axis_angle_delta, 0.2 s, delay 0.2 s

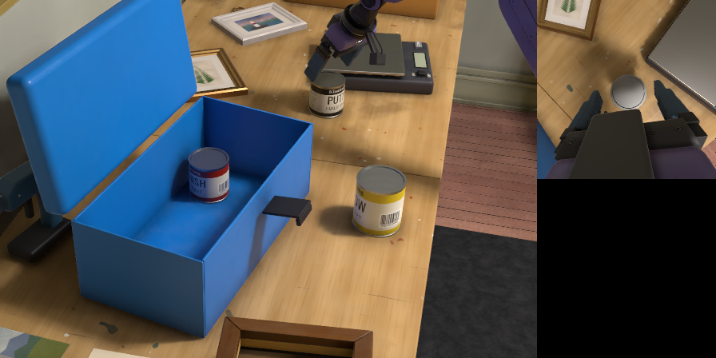R 558 -340 1007, 39 -27 -88, -56 -83 0, 94. Camera 318 1290 1864, 18 -80 -57, -97 -23 2

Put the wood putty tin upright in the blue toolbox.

position: 0.4 -0.3 -3.3; rotation: -0.06 -0.71 -0.71 0.7; gripper: 9.4
